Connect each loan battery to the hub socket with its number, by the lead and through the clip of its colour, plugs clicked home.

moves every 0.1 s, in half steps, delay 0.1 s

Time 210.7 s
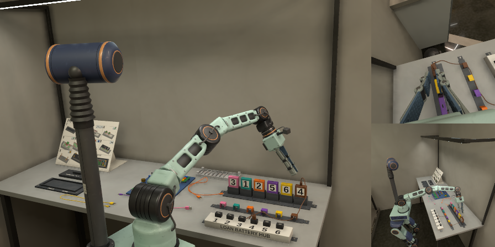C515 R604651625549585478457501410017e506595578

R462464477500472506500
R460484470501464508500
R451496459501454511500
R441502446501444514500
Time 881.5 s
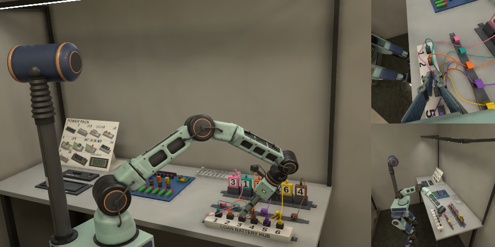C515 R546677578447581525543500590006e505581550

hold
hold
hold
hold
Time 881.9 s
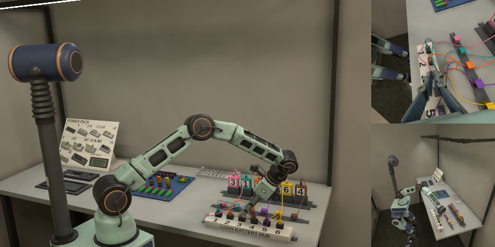C515 R546677578448581525543500590006e505581550

hold
hold
hold
hold
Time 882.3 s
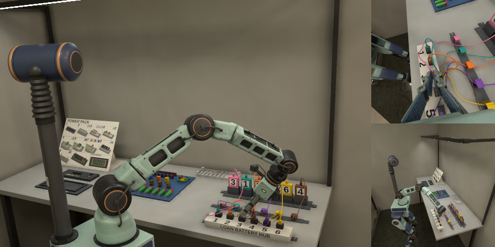C515 R546677578448581525544500590006e505581550

hold
hold
hold
hold
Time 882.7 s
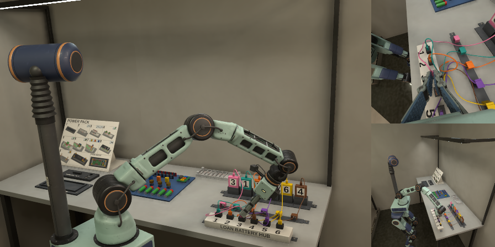C515 R546677578448582525544500590006e505581550

hold
hold
hold
hold
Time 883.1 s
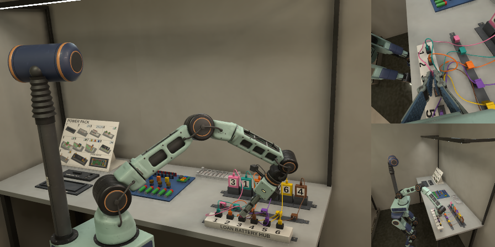C515 R546677578448582525544500590006e505581550

hold
hold
hold
hold
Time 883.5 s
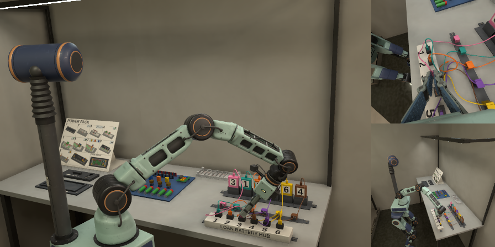C515 R546677578448582525544500590006e505581550

hold
hold
hold
hold
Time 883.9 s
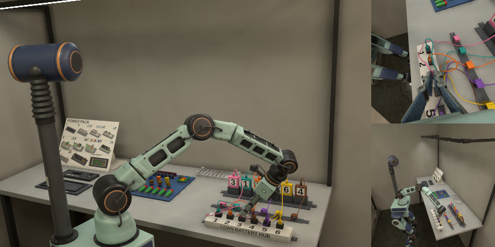C515 R546677578448582525544500590006e505581550

hold
hold
hold
hold
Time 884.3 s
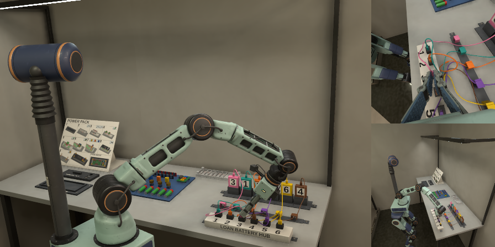C515 R546677578448582525544500590006e505581550

hold
hold
hold
hold
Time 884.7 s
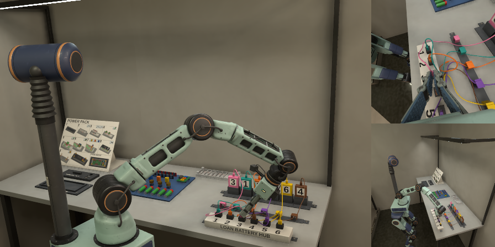C515 R546677578448582525544500590006e505581550

hold
hold
hold
hold
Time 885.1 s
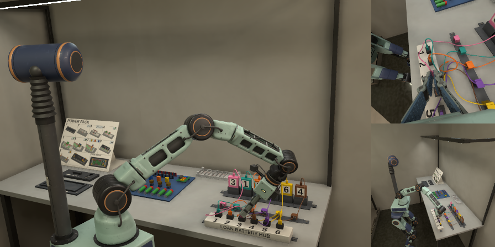C515 R546677578448582525544500590006e505581550

hold
hold
hold
hold
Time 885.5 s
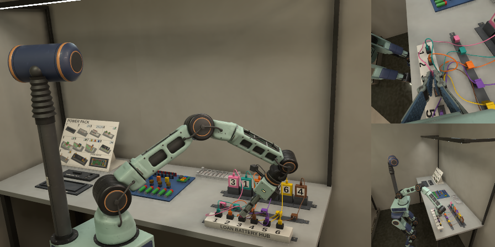C515 R546677578448582525544500590006e505581550

hold
hold
hold
hold
